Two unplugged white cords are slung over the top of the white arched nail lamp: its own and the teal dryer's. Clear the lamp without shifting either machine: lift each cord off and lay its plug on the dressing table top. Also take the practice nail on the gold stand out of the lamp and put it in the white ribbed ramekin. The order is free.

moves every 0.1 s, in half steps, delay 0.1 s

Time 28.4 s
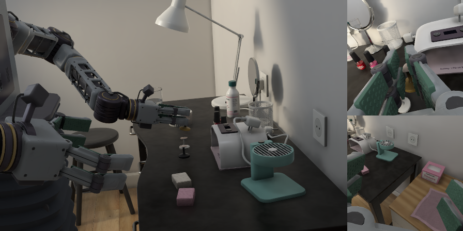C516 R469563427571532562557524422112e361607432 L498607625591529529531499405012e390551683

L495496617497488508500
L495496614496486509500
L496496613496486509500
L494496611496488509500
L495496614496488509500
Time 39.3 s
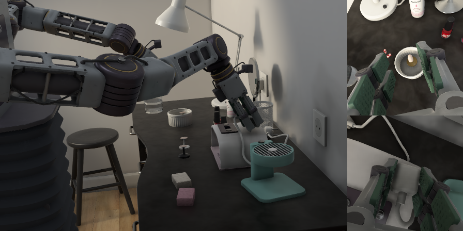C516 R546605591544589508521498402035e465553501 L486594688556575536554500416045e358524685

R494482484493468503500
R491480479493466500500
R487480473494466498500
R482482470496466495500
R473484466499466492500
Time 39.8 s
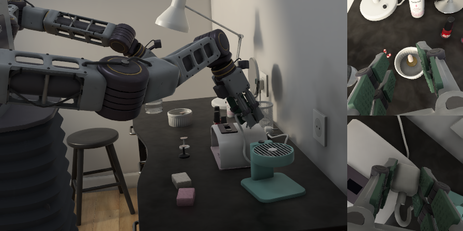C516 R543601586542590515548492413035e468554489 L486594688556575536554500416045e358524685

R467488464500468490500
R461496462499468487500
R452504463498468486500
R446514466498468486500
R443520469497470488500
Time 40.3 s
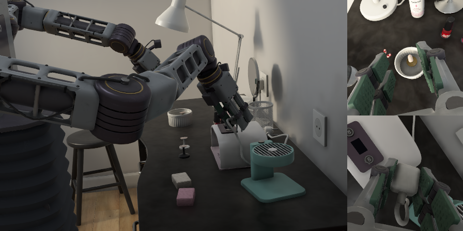C516 R533601577546585527570485430035e469559467 L486594688556575536554500416045e358524685

R443530474493468490500
R442538478490468490500
R444542485487468491500
R447546489486468492500
R451546492486470495500
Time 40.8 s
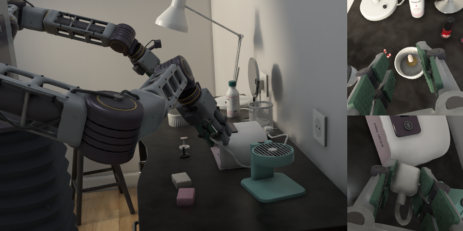C516 R518612572544583533585472455035e466563456 L486594688556575536554500416045e358525685

R458546497487476498500
R464542499488480499500
R470538501491484499500
R477532501494488498500
R483524503494490498500
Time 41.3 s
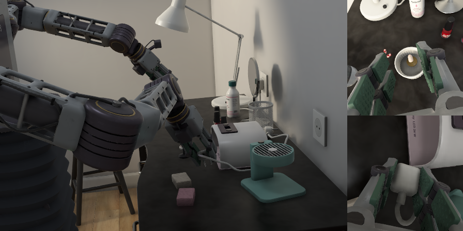C516 R510623572540586532591467473035e465565455 L486594688556575536554500416045e358525685

R488518503
R490512503
R494508501
R497504498500500500500
R497500498
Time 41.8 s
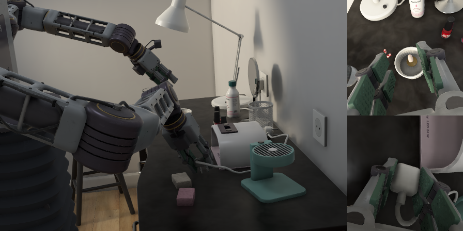C516 R508627573540586532591467476035e464566456 L486594688556575536554500416045e358525685

hold
hold
R500498497
R500500497500500500527
hold
R498498499
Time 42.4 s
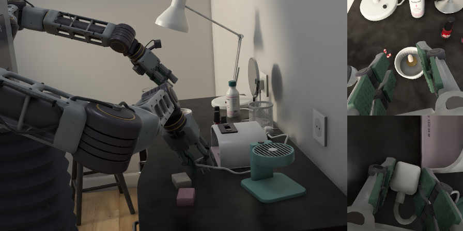C516 R508628573540586532591467477056e464567456 L486594688556575536554500416045e358525685

R498498499
R497496498
R487484493
R481468489
R473446483502504501500
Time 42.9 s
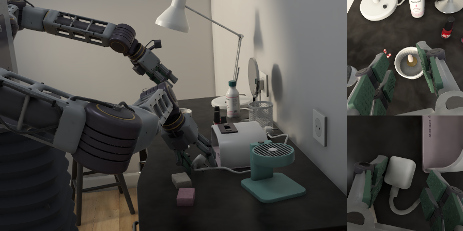C516 R506625572540586532591467477062e464566455 L486594688556575536554500416045e358525685

R469430478505508503500
R467414474505512506500
R467406474507516507500
R469406475507518507500
R475420477507516507500
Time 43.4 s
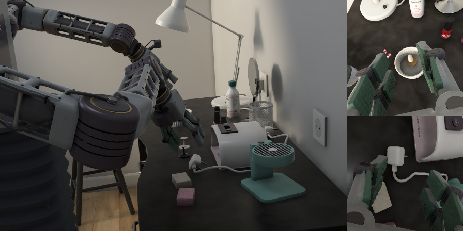C516 R498604567539586532589472465062e465560448 L486594688556575536554500416045e358525685

R480440483507512505500
R487460488503508502500
R493478493
hold
hold
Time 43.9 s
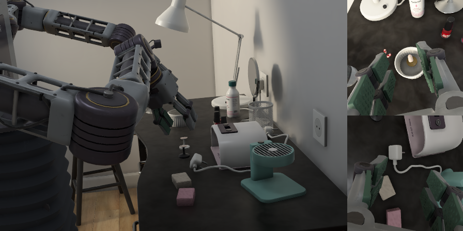C516 R496595564539586532588475459062e465558446 L486594688556575536554500416045e358525685

hold
hold
R498498499
hold
hold
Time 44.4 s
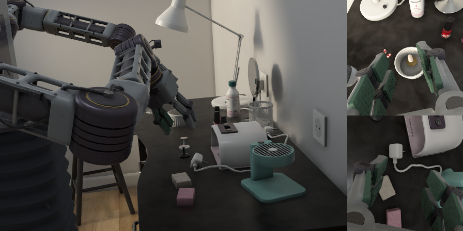C516 R496596564539586532588475459062e465558446 L486594688556575536554500416045e358525685

hold
hold
hold
hold
hold
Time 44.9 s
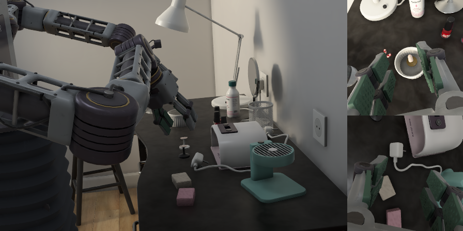C516 R496596564539586532588475459062e465558446 L486594688556575536554500416045e358525685

hold
hold
hold
hold
hold
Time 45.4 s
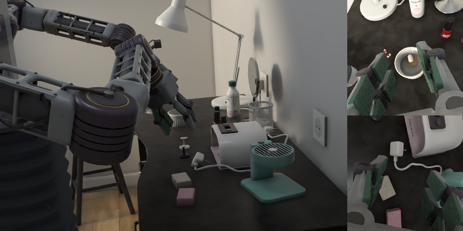C516 R496596564539586532588475459062e465558446 L486594688556575536554500416045e358525685

hold
hold
hold
hold
hold
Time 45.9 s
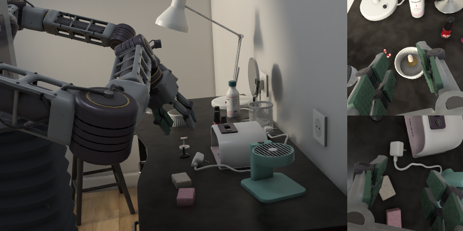C516 R496596564539586532588475459062e465558446 L486594688556575536554500416045e358525685

done
